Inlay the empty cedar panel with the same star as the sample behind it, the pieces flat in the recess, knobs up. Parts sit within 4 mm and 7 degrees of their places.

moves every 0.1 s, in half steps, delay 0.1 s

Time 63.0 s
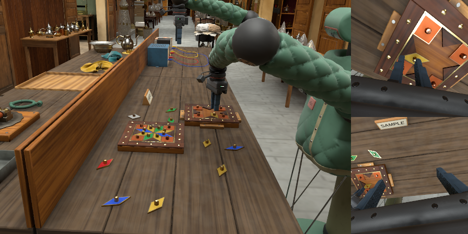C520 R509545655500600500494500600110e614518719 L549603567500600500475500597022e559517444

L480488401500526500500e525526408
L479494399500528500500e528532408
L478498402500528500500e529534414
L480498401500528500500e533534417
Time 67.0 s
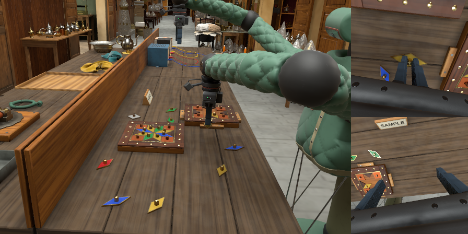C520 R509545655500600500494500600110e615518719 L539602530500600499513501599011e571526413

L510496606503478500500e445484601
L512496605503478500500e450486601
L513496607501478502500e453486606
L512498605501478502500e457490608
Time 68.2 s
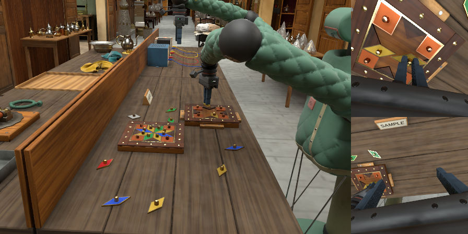C520 R509545655500600500494500600110e614518719 L544607594500600500467500594011e551519472

L500512497e491516509
L500506497500498500500e493514507
hold
hold
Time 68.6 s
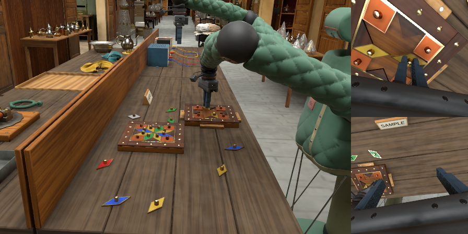C520 R509545655500600500494500600110e614518719 L544610594500600500466500594011e551520473

hold
L503496498
hold
L503500498
L503504498
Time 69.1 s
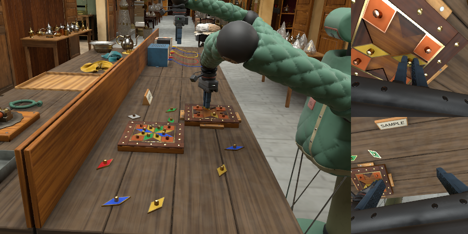C520 R509545655500600500494500600110e614518719 L544610595500600500466500594011e551520473

L503508498
L502510499
L501506502
L501500504500500500511
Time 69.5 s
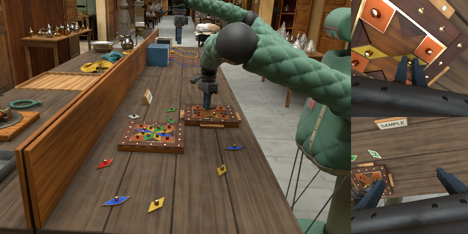C520 R509545655500600500494500600110e614518719 L544612595500600500466500594011e550521473

hold
hold
hold
hold
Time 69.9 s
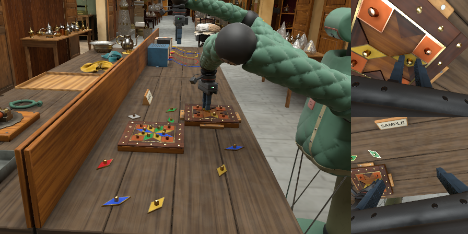C520 R509545655500600500494500600110e614518719 L544612595500600500466500594022e550521474

hold
L502484499
L502468496
L503454473500504500500
L503450446500508500500e512486449
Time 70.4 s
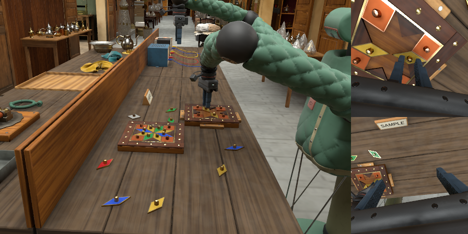C520 R509545655500600500494500600110e614518719 L544607593500600499467500595022e551519471

L502460417500510500500e515492422
L503478399500514500500e516506407
L502492390500516500500e518516398
L500498391500516500500e520520402
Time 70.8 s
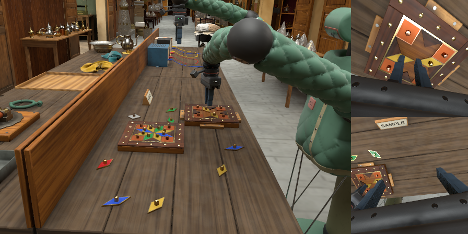C520 R509544654500600500494500600110e614518719 L544601573500600500477500597022e556518450

L501498393500516500500e526520402
L503498392499516498500e530522402
L503496392499516498500e536524403
L502496390500516500500e541526403
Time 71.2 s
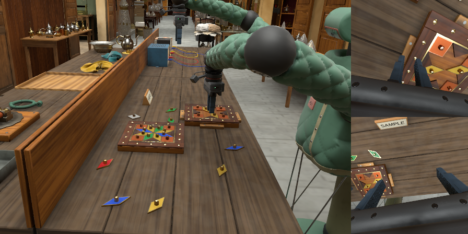C520 R509545655500600500494500600110e615518719 L544601549500600500489500599022e565521427

L502498390498516501500e544528407
L502498387498516501500e549528408
L502498390499516498500e554532407
L501496388499516498500e559532411
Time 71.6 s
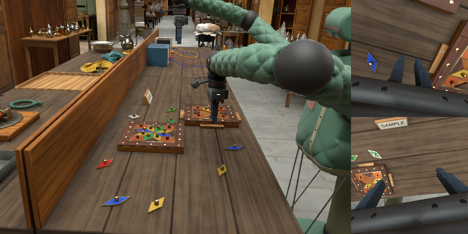C520 R509545655500600500494500600110e615518719 L544601525500600500501500600022e577527404

L503498392500516500500e562532418
L502498390500516500500e567534419
L503498392498516501500e568536426
L501496393498516501500e568536431
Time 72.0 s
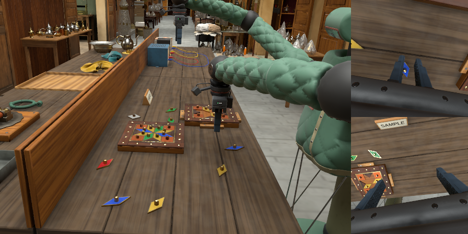C520 R509545655500600500494500600110e615518719 L544602501500600500514500599022e594534385

L501496393500516500500e572534436
L502500390500516500500e576538438
L502506390497516500500e572542443
L501514396497516500500e566540452
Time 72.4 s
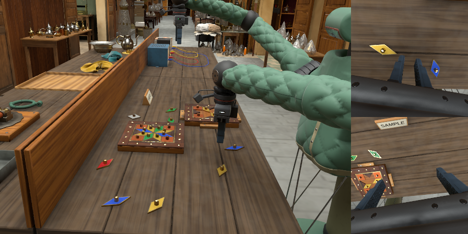C520 R509545655500600500494500600110e615518719 L544602477500600500526500596022e612542371

L501528420500512500500
L502538444500508500500
L501536474
L501526492
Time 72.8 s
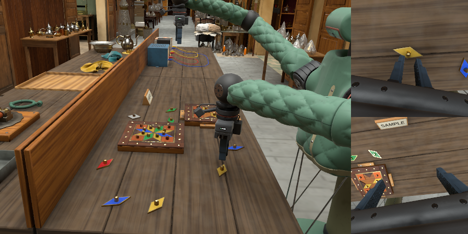C520 R509544654500600500494500600110e615518719 L544610465500600500533500595022e621549365

L503512500
hold
hold
hold
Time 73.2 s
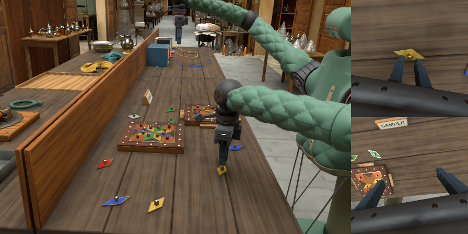C520 R509544655500600500494500600110e614518719 L544611465500600500532500595022e621550364

hold
hold
L500498500
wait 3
L503516500
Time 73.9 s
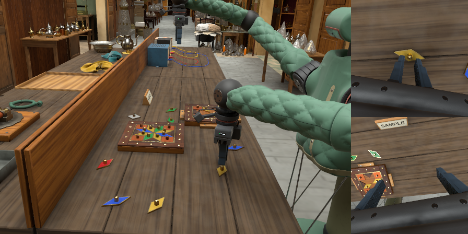C520 R509545655500600500494500600110e614518719 L544611465500600500532500595022e620550364

L501532502
L502530499
L502518499
hold
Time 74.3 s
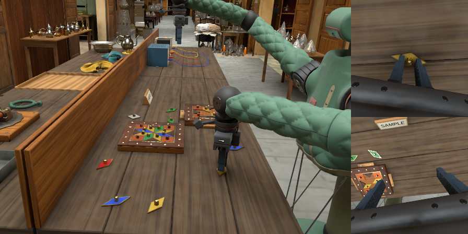C520 R509545655500600500494500600110e614518719 L544618465500600500532500595022e620552364

hold
L503498500500502500478
Le492496503
hold
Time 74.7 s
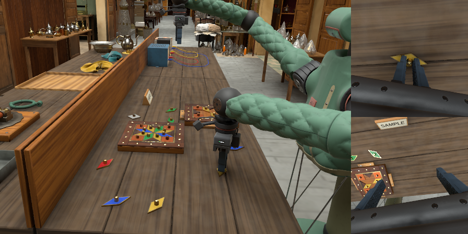C520 R509544655500600500494500600110e614518719 L544618465500600500533500594011e619552364

hold
hold
hold
L502484499
L501468502
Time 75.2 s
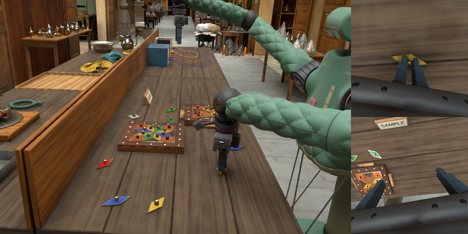C520 R509545655500600500494500600110e614518719 L544618465500600500533500594011e620551364

L503444515500504500500
L506430533500510500500e477466516
L509436560500516500500e455456533
L511454586500520500500e432456546
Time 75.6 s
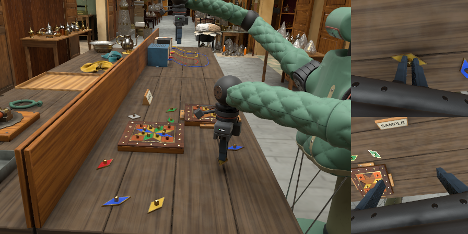C520 R509544654500600500494500600110e615518719 L545606470500600500538500593011e615545368

L511474601500522500500e418464557
L512490605501522502500e416470561
L513498604501520502500e417476563
L512496602502520499500e416478568
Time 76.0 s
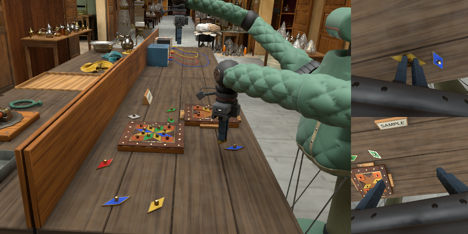C520 R509545655500600500494500600110e614518719 L547602492500600499552501585011e599537380

L512496602502520499500e416478575
L511498601500520500500e419482579
L513498604501522502500e422482584
L514498601503520500500e427486587
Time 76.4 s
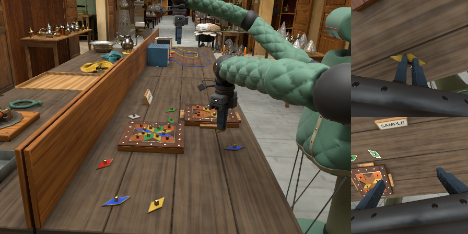C520 R509545655500600500494500600110e615518719 L549601515500600499565501576011e582531397

L513496604502520499500e427490590
L513496604500522500500e429492596
L513498604501522502500e434492600
L513498604501520502500e438496599
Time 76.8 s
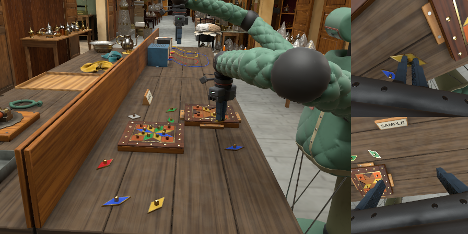C520 R509545655500600500494500600110e615518719 L551601538500600499576500565011e567527418

L512496602503520500500e444500600
L511498601502520499500e450502601
L513498599500520500500e453504606
L514498601501520502500e457506605
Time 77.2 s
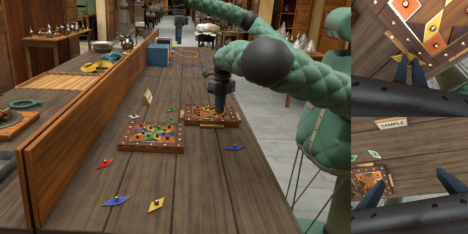C520 R509545655500600500494500600110e615518719 L554602564500600499586500550011e556526440

L514500601501520502500e462510604
L512506595500520500500e465516602
L510518579502518499500e471522586
L507526554503512500500
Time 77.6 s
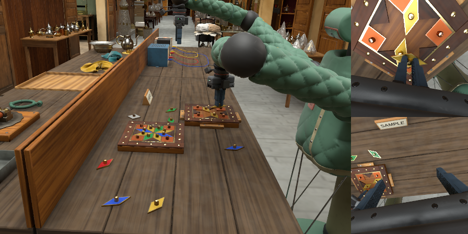C520 R509545655500600500494500600110e614518719 L556603583500600499592500538011e550527461

L506526528501508502500
L503520508
L502512499
L503506498
